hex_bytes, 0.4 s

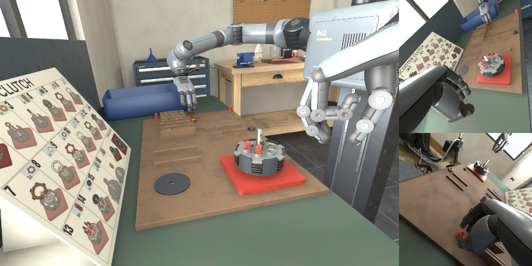R -53 263 907, 0 100 0, 28 0 -96, 19, tips 16 29 124, 25 64 125, 6 64 124, -13 40 66. L 182 124 282, 0 100 0, 82 -1 -57, 19, tips 17 -29 124, 25 -65 125, 6 -64 125, -13 -40 67. Base. Camera 310, -2 38 92, 100 6 0

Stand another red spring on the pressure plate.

7FF801861800800800CDF800800800800800800800800800800800800800800800800800800CBC800800800800800800800800800800800800800800800
